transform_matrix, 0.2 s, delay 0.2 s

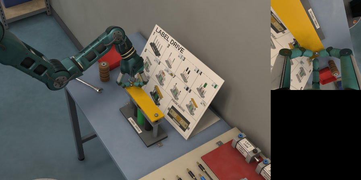R 549 -54 159, 0 0 -100, -48 88 0, 21, tips 0 -18 136, 16 9 136, -16 9 136. Base. Camera -37 -922 1263, 39 56 -74, 82 -57 1
matrix: -0.877 -0.481 0.000 0.549 -0.481 0.877 0.003 -0.054 -0.001 0.003 -1.000 0.159; gripper: 0.021; thumb: 0.000 -0.018 0.136; index: 0.016 0.009 0.136; middle: -0.016 0.009 0.136
base: 0.000 0.000 0.000

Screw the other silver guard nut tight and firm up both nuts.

matrix: -0.798 -0.602 -0.002 0.549 -0.602 0.798 0.001 -0.055 0.001 0.002 -1.000 0.148; index: 0.016 0.010 0.136; middle: -0.016 0.010 0.136
